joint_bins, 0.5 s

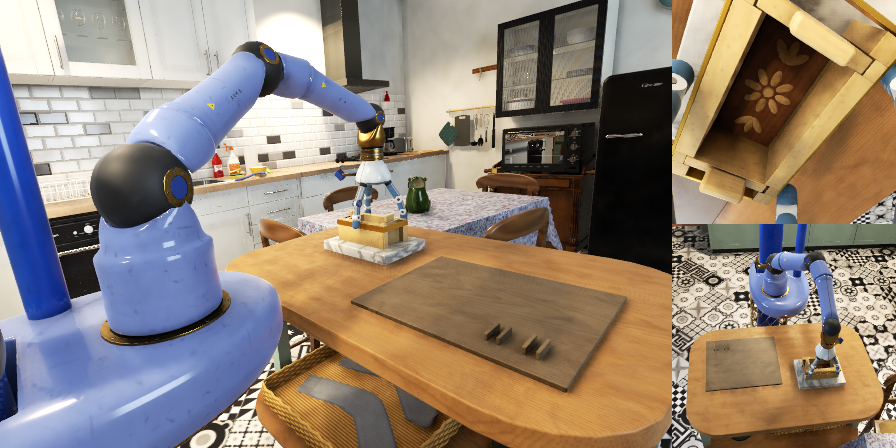R joints -31 53 -33 67 28 68 -2, 629 137 88, 0 0 -100, 100 0 0, 132, tips 0 -72 150, 64 40 149, -63 39 149. Torso joints 546. Base. Camera -56 -489 299, 64 73 -23, 74 -67 -8

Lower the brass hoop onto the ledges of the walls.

128 128 128 128 128 128 128 255 128 124 125 132 129 126 123 129 126 128 128 128 128
